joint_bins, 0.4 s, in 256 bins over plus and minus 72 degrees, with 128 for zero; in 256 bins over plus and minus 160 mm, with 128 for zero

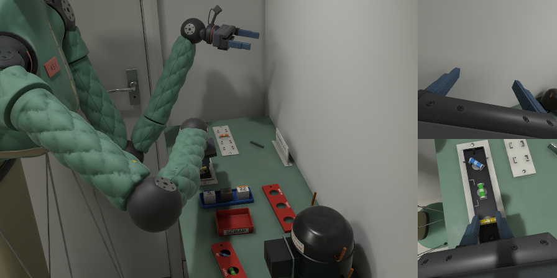R joints 67 36 -99 121 -119 51 -14, 550 58 35, 2 50 -87, 97 18 13, 33. L joints 18 -7 19 134 31 -76 155, 728 296 374, 96 -28 -11, -28 -96 3, 110. Torso joints 808. Camera 679 -1462 986, -6 87 -49, 100 4 -5

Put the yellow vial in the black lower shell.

129 127 128 125 141 129 123 62 128 128 128 128 128 128 128 255 128
